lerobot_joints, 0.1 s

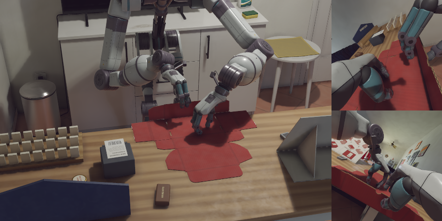R joints 43 18 -32 127 -12 -66 38, 695 -28 855, 53 12 -84, 84 5 54, 32, tips 20 29 154, 30 81 155, 6 81 154. L joints 83 29 -51 85 70 -68 -19, 812 34 803, -4 -4 -100, -50 86 -1, 40, tips 22 -27 153, 30 -88 155, 6 -89 154. Torso joints 391. Base. Camera 2344 -412 1902, -83 15 -54, 18 98 0
{"right_j1.pos": 42.9, "right_j2.pos": 18.0, "right_j3.pos": -31.8, "right_j4.pos": 127.0, "right_j5.pos": -12.5, "right_j6.pos": -66.4, "right_j7.pos": 37.9, "right_grip.pos": 27, "right_thumb_x.pos": 19.9, "right_thumb_y.pos": 28.5, "right_thumb_z.pos": 154.3, "right_index_x.pos": 29.6, "right_index_y.pos": 80.7, "right_index_z.pos": 154.6, "right_middle_x.pos": 6.1, "right_middle_y.pos": 80.9, "right_middle_z.pos": 154.4, "left_j1.pos": 82.7, "left_j2.pos": 28.8, "left_j3.pos": -51.3, "left_j4.pos": 85.4, "left_j5.pos": 70.1, "left_j6.pos": -67.8, "left_j7.pos": -18.9, "left_grip.pos": 34, "left_thumb_x.pos": 21.8, "left_thumb_y.pos": -27.5, "left_thumb_z.pos": 153.1, "left_index_x.pos": 29.6, "left_index_y.pos": -88.0, "left_index_z.pos": 154.9, "left_middle_x.pos": 5.5, "left_middle_y.pos": -88.7, "left_middle_z.pos": 154.2, "t1.pos": 390.6, "forward.pos": 0.0, "left.pos": 0.0, "turn_left.pos": 0.0}

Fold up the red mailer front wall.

{"right_j1.pos": 49.7, "right_j2.pos": 16.8, "right_j3.pos": -31.2, "right_j4.pos": 122.1, "right_j5.pos": -4.7, "right_j6.pos": -73.1, "right_j7.pos": 35.7, "right_grip.pos": 15, "right_thumb_x.pos": 21.9, "right_thumb_y.pos": 43.5, "right_thumb_z.pos": 151.3, "right_index_x.pos": 29.6, "right_index_y.pos": 80.8, "right_index_z.pos": 154.6, "right_middle_x.pos": 6.1, "right_middle_y.pos": 80.7, "right_middle_z.pos": 154.6, "left_j1.pos": 81.6, "left_j2.pos": 28.8, "left_j3.pos": -51.2, "left_j4.pos": 84.7, "left_j5.pos": 70.3, "left_j6.pos": -66.5, "left_j7.pos": -20.1, "left_grip.pos": 35, "left_thumb_x.pos": 19.7, "left_thumb_y.pos": -27.4, "left_thumb_z.pos": 153.3, "left_index_x.pos": 29.6, "left_index_y.pos": -88.2, "left_index_z.pos": 155.0, "left_middle_x.pos": 6.5, "left_middle_y.pos": -89.7, "left_middle_z.pos": 155.2, "t1.pos": 390.4, "forward.pos": 0.1, "left.pos": -0.1, "turn_left.pos": 0.0}
